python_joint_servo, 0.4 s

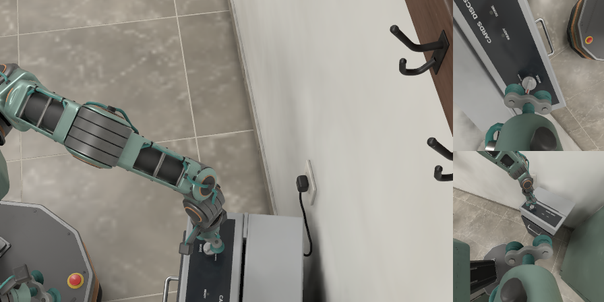R joints 135 39 77 119 37 -28 114, 437 -25 1055, 12 67 -73, 99 -14 4, 40. L joints 125 -8 -25 105 -26 -17 83, 531 327 729, 6 1 -100, -99 14 -6, 40. Torso joints 516. Camera 948 -202 2333, -28 40 -87, 81 59 1
right.servo_j([2.364, 0.679, 1.344, 2.084, 0.647, -0.497, 1.983])
right.gripper.move(0.040)
left.servo_j([2.178, -0.131, -0.438, 1.840, -0.453, -0.300, 1.447])
left.gripper.move(0.040)
torso.move(0.516)

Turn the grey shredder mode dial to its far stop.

left.servo_j([2.098, -0.107, -0.423, 1.758, -0.449, -0.356, 1.449])
